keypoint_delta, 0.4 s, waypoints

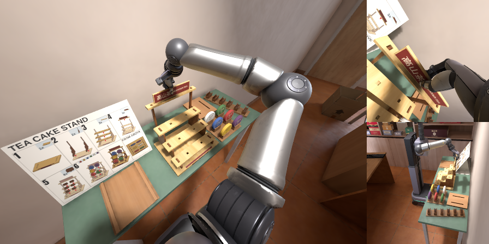R -57 300 469, 16 98 6, -62 5 79, 2, tips 13 32 105, 20 46 105, 5 46 105, -9 37 47. Base. Head -39 47. Camera 611, 0 73 69, 100 0 0

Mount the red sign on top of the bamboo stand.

R500505500498501503503500496t500501500i500499500m500499500r500500500 B500500500
